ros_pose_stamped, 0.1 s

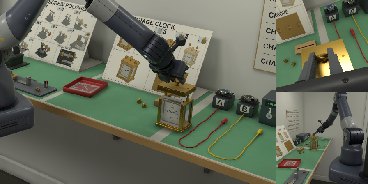R 553 -347 173, 75 18 -64, 24 -97 0, 25. Camera -561 -1279 697, 66 66 -37, 72 -69 6
pose: {position: {x: 0.5528, y: -0.3468, z: 0.1733}, orientation: {x: -0.899, y: -0.110, z: -0.422, w: 0.051}}
gripper: {position: 0.0246}

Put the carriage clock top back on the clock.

pose: {position: {x: 0.5552, y: -0.3493, z: 0.1630}, orientation: {x: -0.898, y: -0.109, z: -0.423, w: 0.049}}
gripper: {position: 0.0003}
